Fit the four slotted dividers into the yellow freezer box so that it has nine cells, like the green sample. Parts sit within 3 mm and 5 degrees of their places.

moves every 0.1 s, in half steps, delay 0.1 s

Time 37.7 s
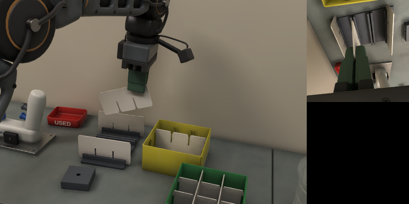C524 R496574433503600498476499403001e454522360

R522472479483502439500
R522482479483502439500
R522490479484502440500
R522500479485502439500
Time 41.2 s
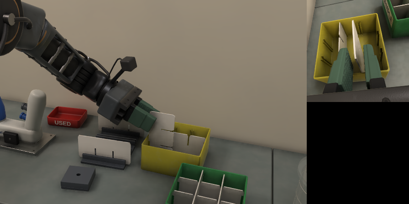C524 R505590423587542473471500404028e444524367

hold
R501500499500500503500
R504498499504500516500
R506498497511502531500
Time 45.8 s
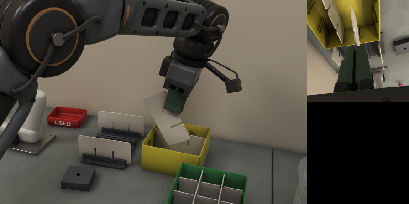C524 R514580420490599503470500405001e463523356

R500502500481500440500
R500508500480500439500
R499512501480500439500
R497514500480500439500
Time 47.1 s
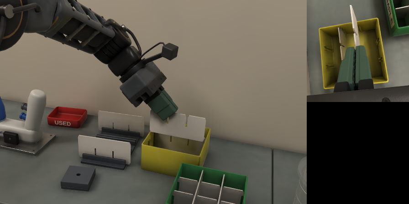C524 R513584421567571478469500405001e448520359

R499516499
R500518500
R500520500
R500522500
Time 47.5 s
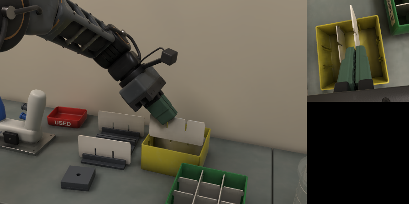C524 R513587420567571478469500405001e449520360

R500524500
R500524500
R500528500
R500532500
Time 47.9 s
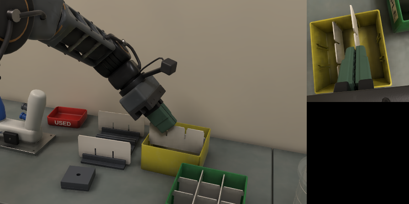C524 R513593420567571478469500405001e450522362

R500532500
R500528500
R500524500
R500520500
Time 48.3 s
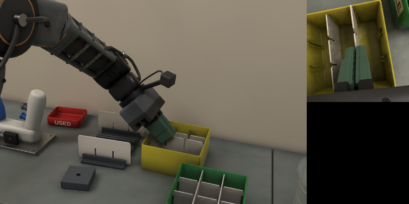C524 R513600421567571478469500405001e451523364

hold
R500502500
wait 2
R500502500500500500519
hold
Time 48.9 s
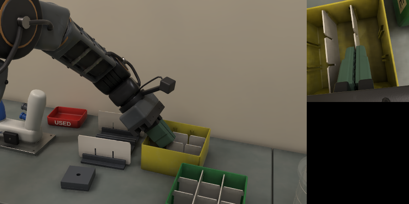C524 R513601421567571478469500405001e451524364

hold
hold
hold
hold
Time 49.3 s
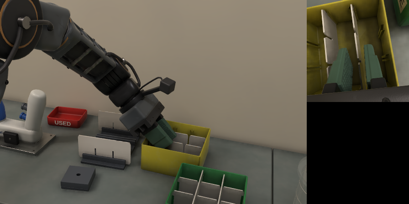C524 R513602421567571478469500405020e451524364

R499488499500500500508
R496468499501500501500
R472458497504498513500
R434462492507494530500
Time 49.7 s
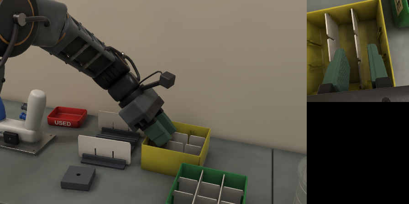C524 R511596420565574479470500405028e449521361

R407472490511490540500
R397486488512490544500
R410496490511492540500
R435498493508494531500
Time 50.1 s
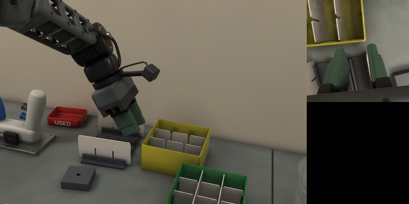C524 R490592418541591490477500403028e443514350

R462498498504496518500
R484500498501498507500
hold
hold
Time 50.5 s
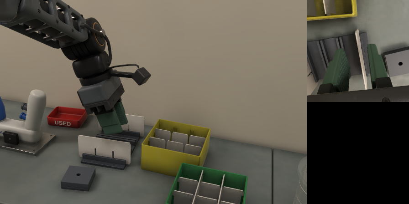C524 R485592417534594493479500402028e442513347

hold
R491510503
R480520505500500500488
R477526505
R480528505
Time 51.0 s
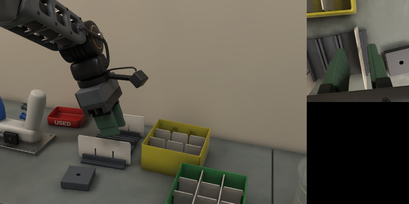C524 R482595418534594493479500402028e441513349

R484526504
R487522501
R492512500
R497504500
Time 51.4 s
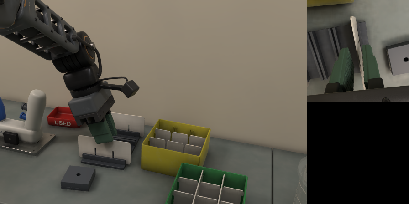C524 R479600419534594493479500402016e441514350

hold
R500500500500500500484
hold
hold
hold
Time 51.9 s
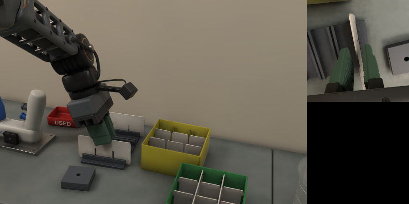C524 R479600419534594493479500402009e441514351

hold
hold
hold
hold
R501478501
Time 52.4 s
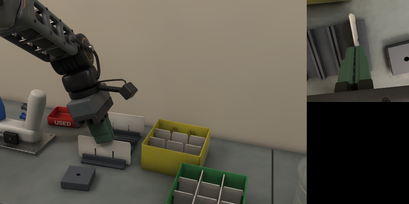C524 R479600419534594493479500402001e441514351

R503452500500502500500
R511428497500512500500
R523418498500526500500
R538440496500542500500
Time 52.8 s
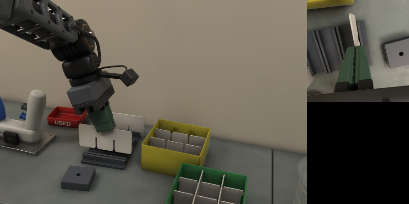C524 R481588419533594491472500404001e441513347

R551470495500556500500
R557488495500564500500
R558490494500564500500
R557492495500562500500
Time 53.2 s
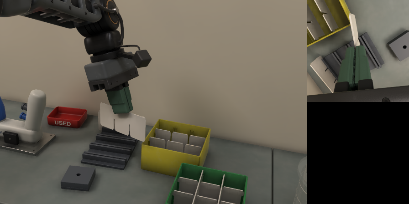C524 R492581418526594478435500424001e447517354

R557496495499562499500
R554500495499564499500
R554502495500564500500
R555504497500562500500
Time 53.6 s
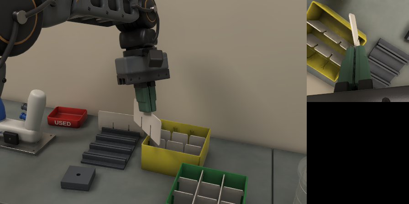C524 R504580416512594468407500464001e457524361

R555506497500562500500
R552508497500562500500
R550510497499560499500
R541508499499546499500
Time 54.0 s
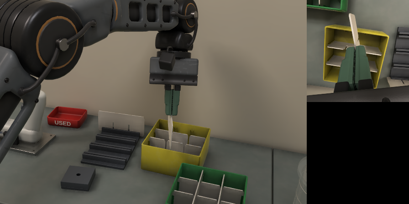C524 R516582416496594466401500511001e468533366

R528506500500530500500
R513502499501516499500
hold
hold
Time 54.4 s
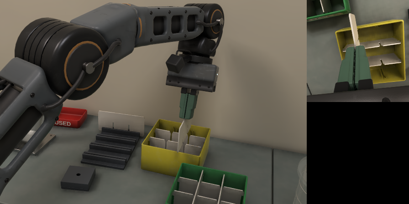C524 R521583415489594467405500531001e472537367

hold
R503504514
R508508526
R509510530
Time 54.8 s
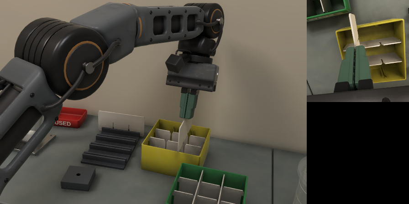C524 R521583418490594467405500531001e473541370

R508510526
R505514514
R501518504
R500518500
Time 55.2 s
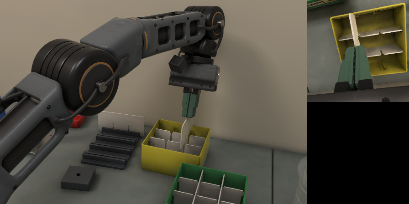C524 R523586422490594467405500531001e475546373

R500520500
R500524500
R500524500
R500526500
